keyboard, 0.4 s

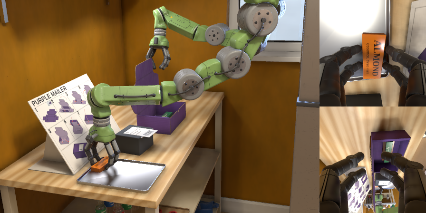R -26 419 1938, -11 94 -33, 93 -2 -37, 30, tips 18 -23 146, 18 23 146, -18 23 146, -18 -22 146. L -231 635 1329, -6 100 2, -90 -6 43, 44, tips 18 31 146, 18 -29 147, -18 -28 146, -18 28 146. Base. Camera 656, -1 31 95, 100 4 0

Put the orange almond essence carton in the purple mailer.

R> x1 L> a1 w1 i1 j1 x14 thumb 0 -8 -1 index 0 11 -3 middle 0 10 -3 ring 0 -9 -3
